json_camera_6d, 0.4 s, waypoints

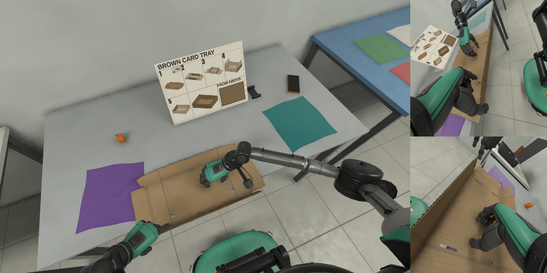R 42 192 797, 4 51 86, -96 26 -11, 47, tips 15 16 125, 21 78 125, 4 78 125, -12 78 122, -28 80 109. L -163 344 638, 7 49 87, -61 71 -35, 46, tips 15 -12 124, 15 -101 125, 6 -44 75, -10 -40 66, -21 -39 60. Base. Camera 1601, -4 -51 -86
{"right": {"position": [0.042, 0.192, 0.797], "rotation": [0.273, 0.820, -0.503, -0.961, 0.255, -0.107], "gripper": 0.047, "thumb": [0.015, 0.016, 0.125], "index": [0.021, 0.078, 0.125], "middle": [0.004, 0.078, 0.125], "ring": [-0.012, 0.078, 0.122], "little": [-0.028, 0.080, 0.109]}, "left": {"position": [-0.163, 0.344, 0.638], "rotation": [0.792, 0.502, -0.349, -0.607, 0.714, -0.349], "gripper": 0.046, "thumb": [0.015, -0.012, 0.124], "index": [0.015, -0.101, 0.125], "middle": [0.006, -0.044, 0.075], "ring": [-0.010, -0.040, 0.066], "little": [-0.021, -0.039, 0.060]}, "base": [0.000, 0.000, 0.000]}

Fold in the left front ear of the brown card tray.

{"right": {"position": [0.044, 0.197, 0.804], "rotation": [0.269, 0.818, -0.508, -0.962, 0.254, -0.101], "gripper": 0.051, "thumb": [0.015, 0.012, 0.125], "index": [0.021, 0.079, 0.125], "middle": [0.005, 0.079, 0.126], "ring": [-0.012, 0.078, 0.122], "little": [-0.028, 0.080, 0.109]}, "left": {"position": [-0.163, 0.346, 0.638], "rotation": [0.803, 0.488, -0.344, -0.593, 0.714, -0.373], "gripper": 0.042, "thumb": [0.015, -0.016, 0.124], "index": [0.015, -0.102, 0.125], "middle": [0.006, -0.044, 0.075], "ring": [-0.010, -0.040, 0.066], "little": [-0.021, -0.039, 0.061]}, "base": [0.000, 0.000, 0.000]}
